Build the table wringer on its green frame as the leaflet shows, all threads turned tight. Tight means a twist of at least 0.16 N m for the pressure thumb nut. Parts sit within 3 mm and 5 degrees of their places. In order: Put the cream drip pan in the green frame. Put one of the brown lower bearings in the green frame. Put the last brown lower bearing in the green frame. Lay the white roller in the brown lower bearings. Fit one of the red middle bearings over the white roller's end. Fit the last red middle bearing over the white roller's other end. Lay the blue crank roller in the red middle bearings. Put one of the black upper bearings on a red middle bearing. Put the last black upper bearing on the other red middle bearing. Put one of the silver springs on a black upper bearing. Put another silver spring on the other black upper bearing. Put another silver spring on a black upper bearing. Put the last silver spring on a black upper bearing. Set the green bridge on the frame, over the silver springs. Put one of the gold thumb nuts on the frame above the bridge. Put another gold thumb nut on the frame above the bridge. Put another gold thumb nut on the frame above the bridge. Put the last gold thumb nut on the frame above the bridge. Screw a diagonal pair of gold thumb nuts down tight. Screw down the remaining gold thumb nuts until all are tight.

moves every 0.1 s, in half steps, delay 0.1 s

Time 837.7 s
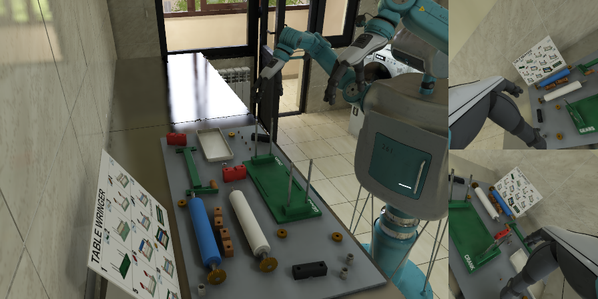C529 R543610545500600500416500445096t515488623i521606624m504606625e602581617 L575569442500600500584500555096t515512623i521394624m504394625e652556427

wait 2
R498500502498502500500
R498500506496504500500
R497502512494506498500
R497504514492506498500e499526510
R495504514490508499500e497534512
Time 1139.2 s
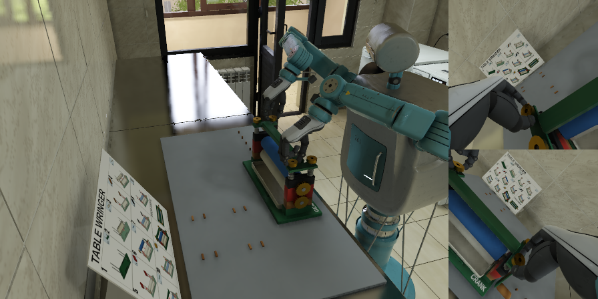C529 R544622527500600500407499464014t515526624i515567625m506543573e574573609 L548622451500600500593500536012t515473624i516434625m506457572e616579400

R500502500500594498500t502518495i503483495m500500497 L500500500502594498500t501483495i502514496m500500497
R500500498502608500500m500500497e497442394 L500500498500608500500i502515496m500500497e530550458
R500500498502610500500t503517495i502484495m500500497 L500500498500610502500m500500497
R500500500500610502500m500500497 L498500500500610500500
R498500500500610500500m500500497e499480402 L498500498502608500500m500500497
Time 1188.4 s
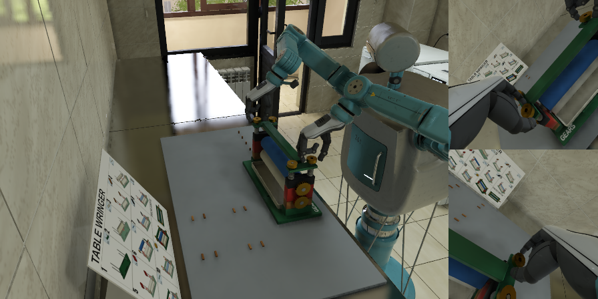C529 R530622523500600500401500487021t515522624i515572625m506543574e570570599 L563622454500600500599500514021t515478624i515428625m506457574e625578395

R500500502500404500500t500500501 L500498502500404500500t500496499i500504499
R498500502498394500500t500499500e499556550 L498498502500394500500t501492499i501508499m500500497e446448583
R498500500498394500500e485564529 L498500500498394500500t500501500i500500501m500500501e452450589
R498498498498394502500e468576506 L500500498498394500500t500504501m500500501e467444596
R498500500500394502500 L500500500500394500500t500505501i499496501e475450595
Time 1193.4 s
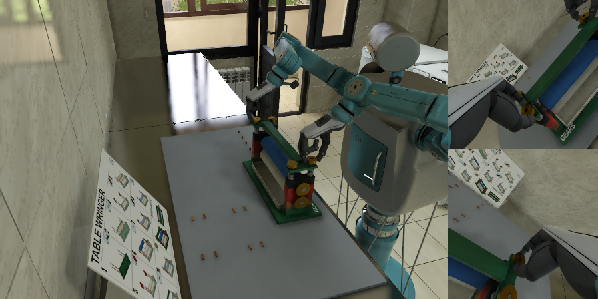C529 R530622523499600500400500491011t514529624i516566625m506544564e566576599 L563622454500600499600500509013t516473624i515434625m507456564e630572396

Rt504516496i502486496m500501499 Li501504499
Rt503512497i501489497 L500500500500498500500t500497499m500500501
R498498500500486500500t501505499i500496499 L500500500500484500500t500499500i500501500m499500500
R500498500500466498500t499500500i500501500m500499501 L500500500500466500500t500501500i500499500m500500499
R500500500500434498500t500499500 L500500500500434498500t500501500i500499500m500500499e470456550
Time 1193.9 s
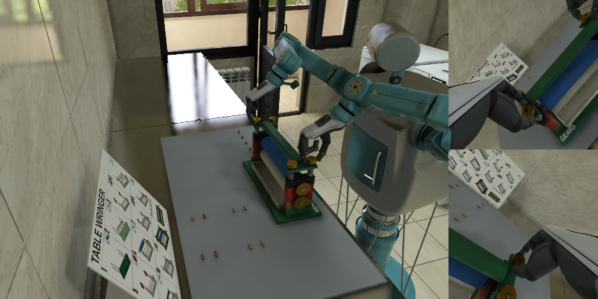C529 R530622523499600501401499487012t514528624i516566625m506545563e566577600 L563622454500600500599500513014t516473624i516433626m507456565e629571397

R500500500500406498500t499499500i500502500 L500500500500406498500t500502500i500498500
R498500502498392500500t499498500i500502500 L498500502500392500500t501502500i500498500e449444593
R498500502498390500500 L498500502498390500500
R498500500500390500500t500498500 L500500500498390500500t500501500i500498500m500500502
R498500500500388500500t501498500m500499505 L500500498500388500500m500501506e452484583
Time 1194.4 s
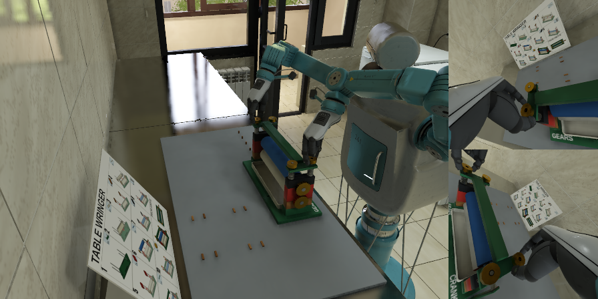C529 R530622523500600501441500419016t514525624i516569625m506544564e567588610 L563622454501600500558499581018t516476624i515430626m507456564e618559416

R500502500500386500500t501498500i500501500m500500506e464542456 L500500498500386500500m500501507
R500502500498386500500t501502500i500499500m500500509 L500500500498388500500t500499500i500503499m500500508
R500502498498408500500t501503500i500498500 L500502502498412500500i500502499
R500500498500440500500t501509498i500493498m500500502 L498500500500444500500t500494499i500507499m500500502
R502498500502482502500t500503500i499497500m500500502 L500500500500484500500t500497500i500499500m500500501
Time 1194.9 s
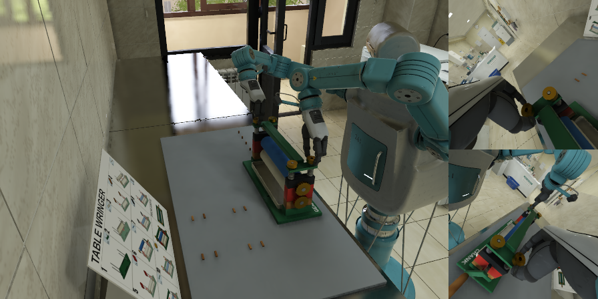C529 R530622523500600499534499406016t515525624i516569625m506543573e558598599 L563622454501600500466500594017t516476624i515431625m507457573e607559433

R502500500502520502500t500504499i500496499m500500501 L502500500500520500500t500497500i500502500
R500500502500560500500t501511498i502490498m500500498e520488547 L502500500500560502500t500491498i501509498m500500498
R500500500500592500500t502517495i503484495 L502500500500592502500t501485496i502516496m500500497
R502500500500608500500t502516495i502484495m500500497 L502500500500608500500t501485495i502515495m500500497e543490444
R502500500500610500500t502517495i501483495m500500497 L500498500500610500500t500483495i502516495m500500497
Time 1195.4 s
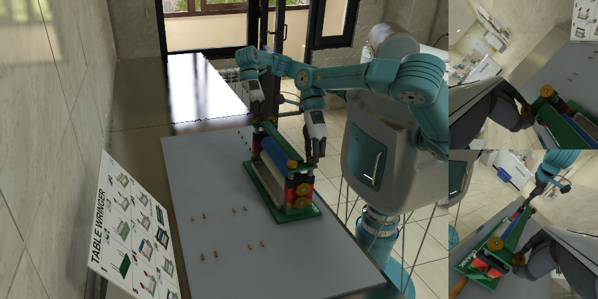C529 R530622523500600501506501400011t515529624i516567625m507543572e561596604 L563622454500600500494500600012t516472624i516434625m507457572e610558429

R500498500498610500500i502484495m500500497 L500498500500608500500m500500497
R500498500498608500500t503516495m500500497e516454501 L500498500500608500500m500500497e552526413
R500498500500610500500m500500497 L500498500500610500500m500500497
R500500498500612500500 L500498500502612500500m500500497
R500498498498596502500m500500497 L500498498500594500500t499487497i502513497m500500497e546554426
